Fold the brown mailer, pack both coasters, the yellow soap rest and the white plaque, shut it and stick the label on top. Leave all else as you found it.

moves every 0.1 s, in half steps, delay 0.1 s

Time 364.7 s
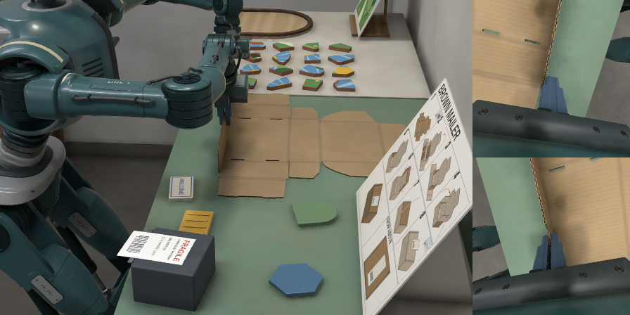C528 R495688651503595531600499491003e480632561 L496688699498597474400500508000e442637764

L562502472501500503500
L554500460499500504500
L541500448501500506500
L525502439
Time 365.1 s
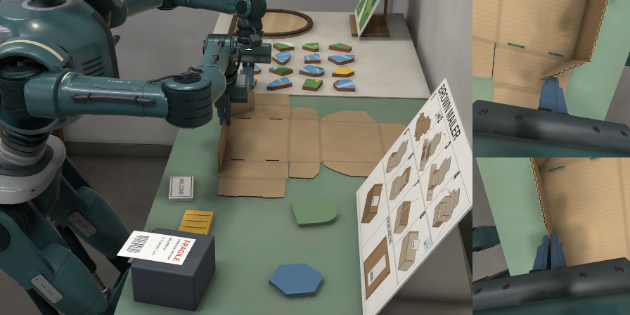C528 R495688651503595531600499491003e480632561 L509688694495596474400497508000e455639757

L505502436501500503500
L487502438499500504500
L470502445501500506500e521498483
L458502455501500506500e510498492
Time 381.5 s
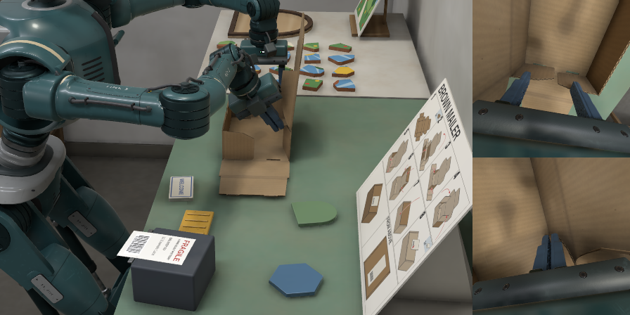C528 R524685639551584521586450492007e479635556 L518682682503600500400503508068e473633742

R457452422491506542500
R468486388486502541500
R479508372484500538500
R483520369483500535500
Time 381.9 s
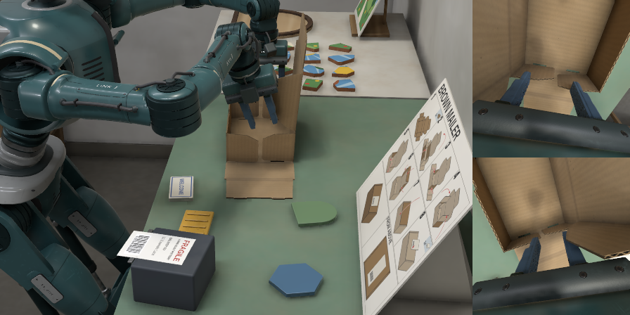C528 R515677617523597512597478492040e473629542 L518682681503600500400503508068e473633742

R488536373484498530500e464506436
R492548378486498524500
R496560386488498518500
R498570400490496515500
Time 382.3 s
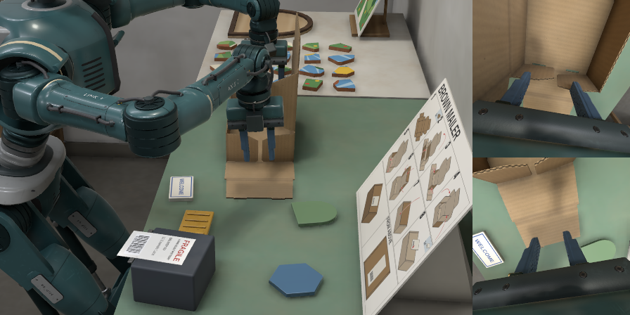C528 R512686590504600503600496494040e465632529 L518682681502600500400502508068e473633742

R500570437492496509500
R503560475
R503544495
R503528499
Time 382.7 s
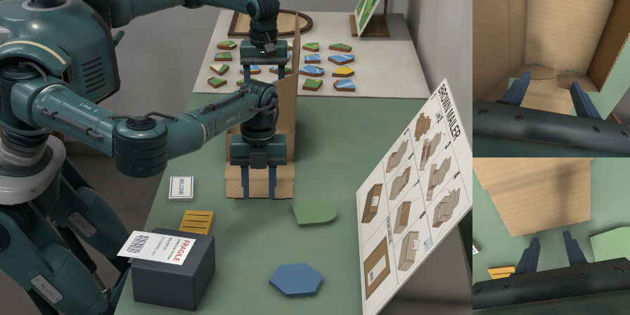C528 R512698581501600500600499496040e462638526 L518682681502600500400502508068e473633742

R502514501
hold
R503504502
hold
R502500501
R503488499
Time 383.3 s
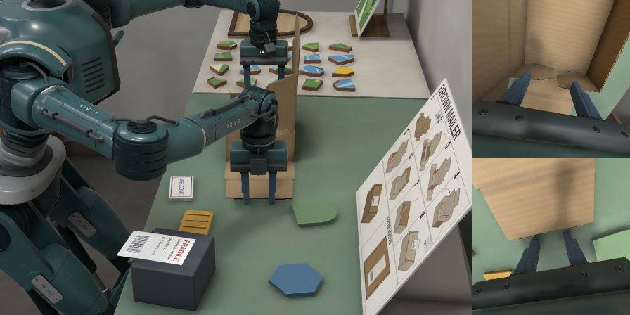C528 R511700581501600499600499496040e462639526 L518682681502600500400502508068e473633742

R505474493
R515472479500496500500e494478491
R524482468501494503500 Le503502499
R521506476501496503500
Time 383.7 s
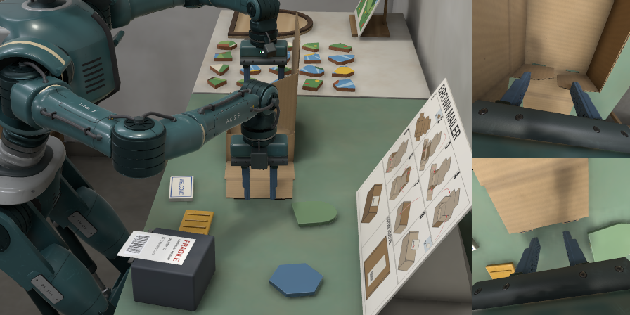C528 R513695578501600500600499498040e461635525 L518682681502600500400502508068e473633742

R510528492500498500500
R503534499
R502524501
R502512501
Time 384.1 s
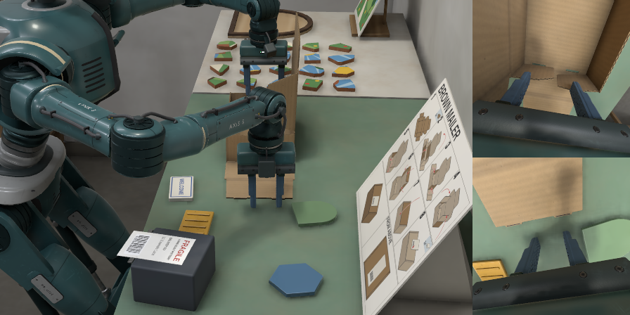C528 R515699576500600500600500499040e461637525 L518682681502600500400502508068e473632742

hold
hold
R503500517
R504498529
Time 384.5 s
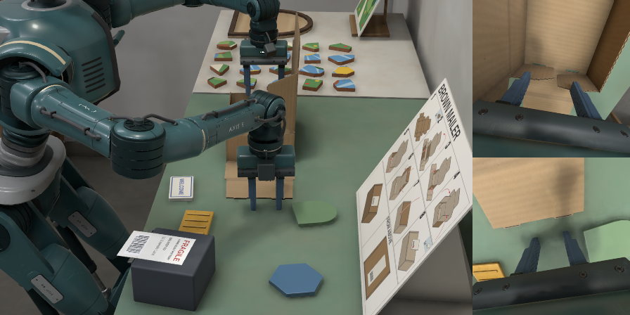C528 R515700576500600500600500499040e461637525 L518682681502600500400502508068e473632742

R503498531
R503498524499500497500
R503496517501500484500
R503492507504506473500
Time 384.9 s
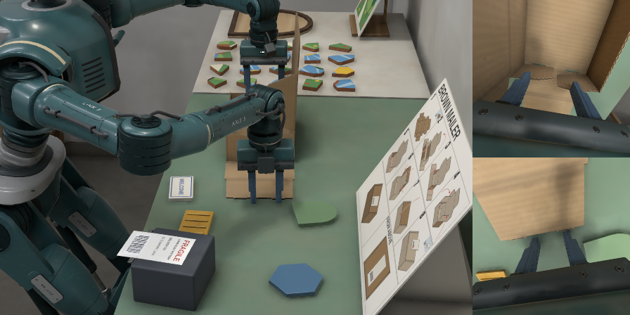C528 R515699582503600499600497499040e464637528 L518682681502600500400502508068e473632742

R502494501506520480500
R501498503515532493500
R501496503541526497500
R501488503569514491500
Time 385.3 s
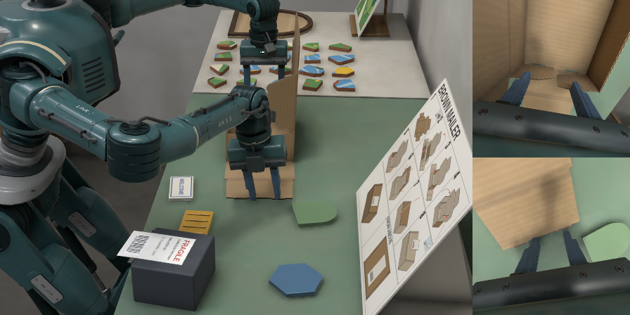C528 R515697583517598513597486480040e457639520 L518682681502600500400502508068e473632742

R501482503577512490500
R502482504572512494500
R503486509562506501500
R501488516551500511500e478522493
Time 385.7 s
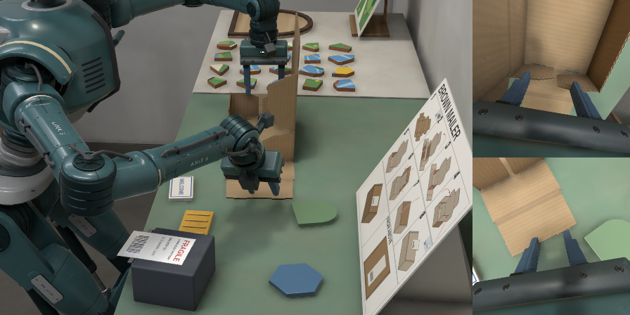C528 R514694584524577559594496467040e441647510 L518682681502600500400502508068e473632742

R504482519537506528500e510506507
R504472522524518546500e526500515
R504466529516528562500e539492522
R502466533513534570500e540486523
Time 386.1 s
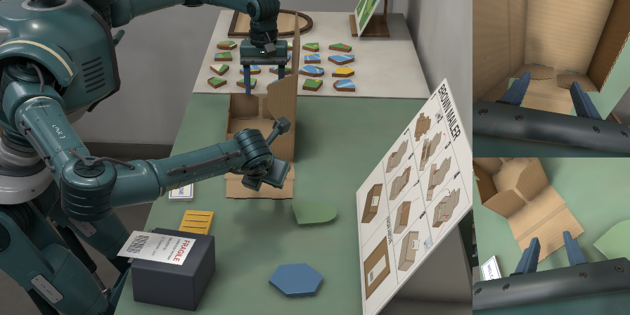C528 R515689588512568572588526460040e443648511 L518682681502600500400502508068e473632742

R500466536509542569500e534478518
R497468539505550564506
R496470545503552560500
R497476547502550554500
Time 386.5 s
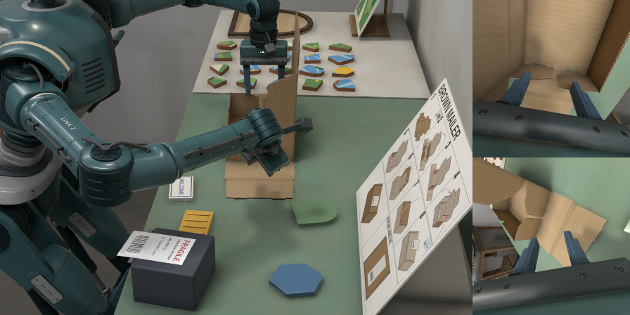C528 R514681596504567574547564439046e450643515 L518682681502600500400502508068e473633742

R499486530501530534500
R501498513501510513500
R503502499
R503502499
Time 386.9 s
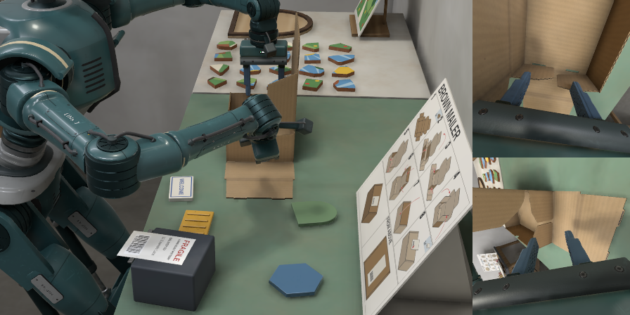C528 R514678602504567574521572433046e452641516 L518682681502600500400502508068e473633742

hold
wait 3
R504504501
hold
hold
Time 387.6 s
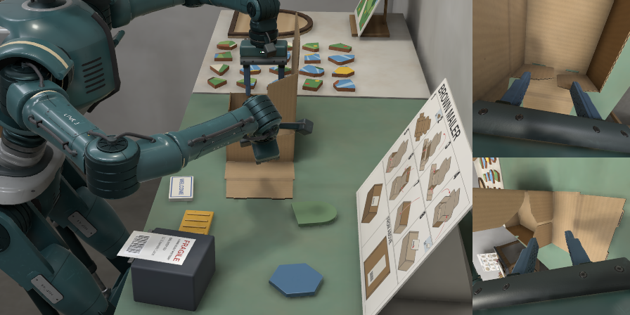C528 R514679602504567574521572434046e452641516 L518682681502600500400502508068e473633742

hold
R502486497498498499500
R501472488495492497494
R500484478485474490500
R501508470475456483500
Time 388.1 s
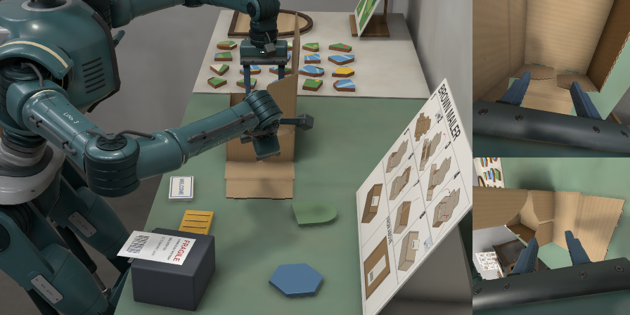C528 R514675600503568573524570433043e452639516 L518682681502600500400502508068e473633742

R503520468470448480500
R501526467469448479500e526482523
R502530465468448476500e522482520
R505530465468446476500e518480517
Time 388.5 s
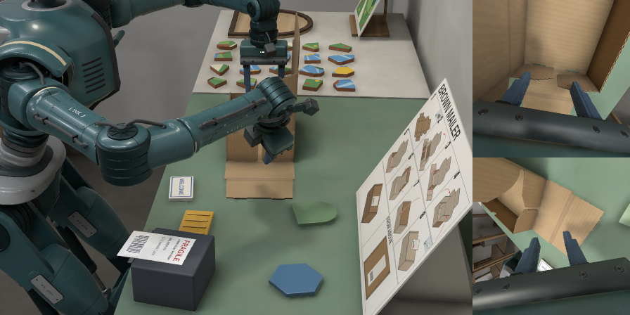C528 R513678593490582556557551436040e457637521 L518682681502600500400502508068e473632742

R505530465469446479500
R505528465469448479500
R505530465469448479500
R507530466470446477500
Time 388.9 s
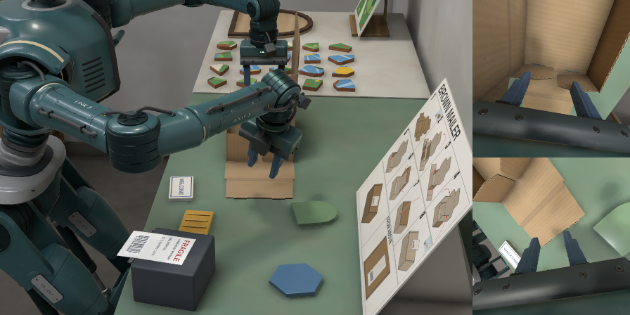C528 R513685584488596527589522460040e461633524 L518682681502600500400502508068e473632742

R509534465470446477500
R511538466470452480500
R507546478479466485500
R504552491488482492500e500510500
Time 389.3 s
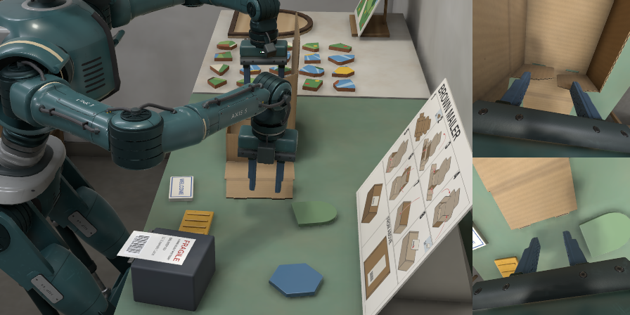C528 R515692577498600503600502494040e462634525 L518682681502600500400502508068e473632742

R503544495e498512499
R503530499e500506500
R503516502500500500500e498506499
R503506502e500502500
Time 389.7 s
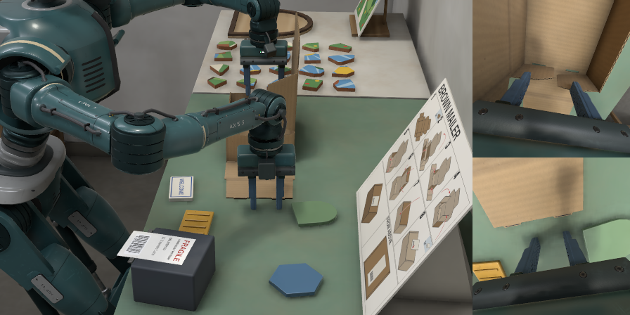C528 R515700576500600500600500499040e462635525 L518682681502600500400502508068e473632742

hold
hold
R503502517
R505500532
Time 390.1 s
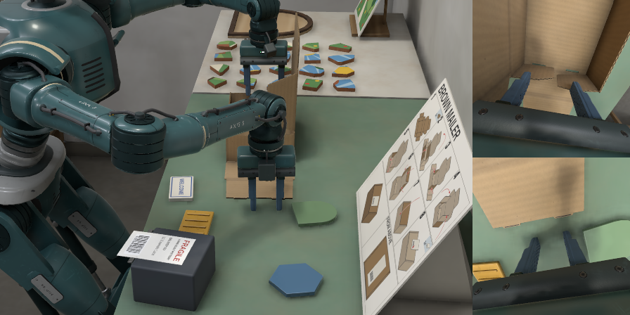C528 R515700576500600499600500499040e462635526 L518682681502600500400502508068e473632742

R504500537
R502498528501502498500
R503496517503502485500
R503492509504504473500
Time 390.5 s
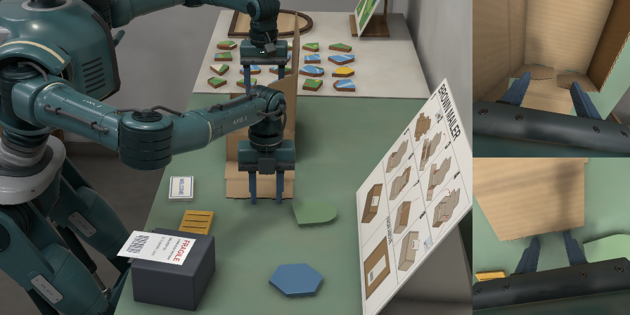C528 R515700582501600499600499499040e464635528 L518682681502600500400502508068e473632742

R500492510507518478500
R499496509516532491500
R499494509542526495500
R500486510572512491500e423528432
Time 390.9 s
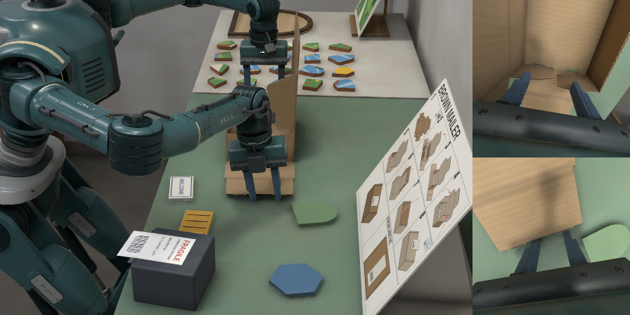C528 R515698582515599502598486485040e460636523 L518682681502600500400502508068e473632742

R502480508580510489500
R500480510575514493500
R501484513561508503500
R503488517548500511500
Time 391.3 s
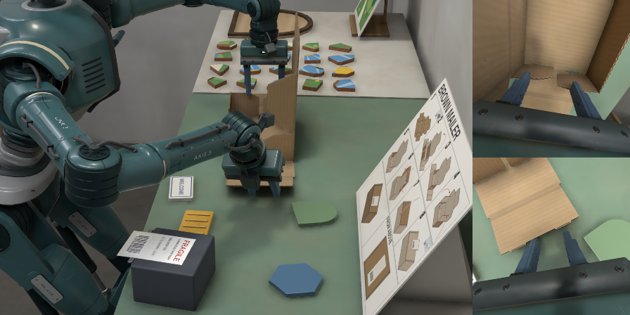C528 R515695584524583551594492468040e443643510 L518682682502600500400502508068e473632742

R505482521537506528500
R504474522524518546500
R502466528516528562500e537486520
R502464533513534570500e539480522
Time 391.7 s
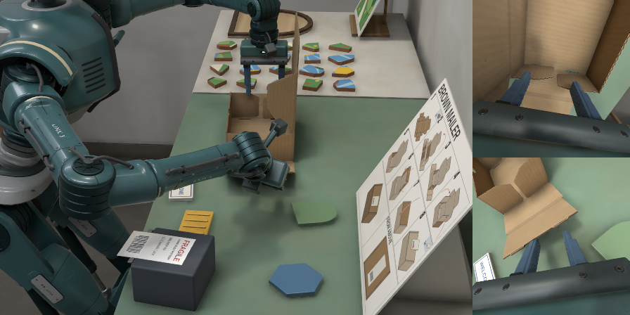C528 R515690588514568571591520463040e443647511 L518682682502600500400502508068e473632742

R500464539509544569500e534474518
R498468542504552566506
R496470545503552560500
R496476545503548556500
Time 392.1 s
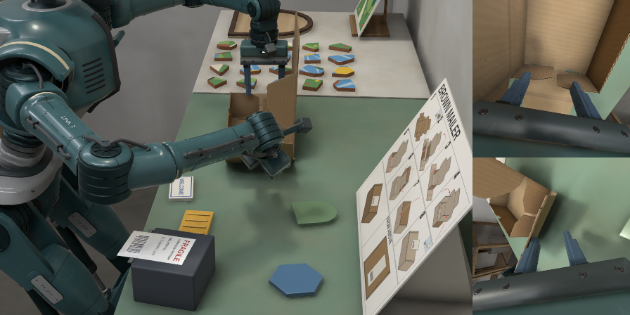C528 R515682595504567574553561442044e450641515 L518682682502600500400502508068e473633742

R500488529501530534500
R502498511499512512500
R503502502
hold
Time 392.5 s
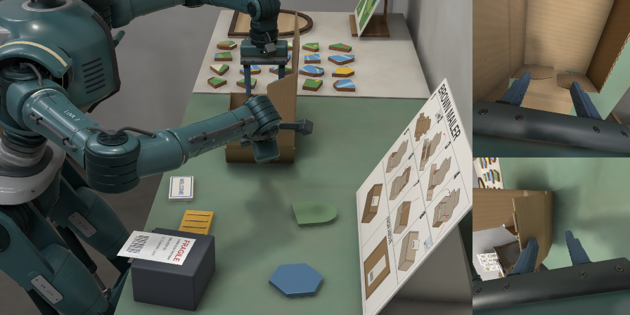C528 R514679602504567574521572434046e452638516 L518682682502600500400502508068e473633742

R502502504501502503512
R500498522500514517500
R498496542501524530521
R498498549504522527500
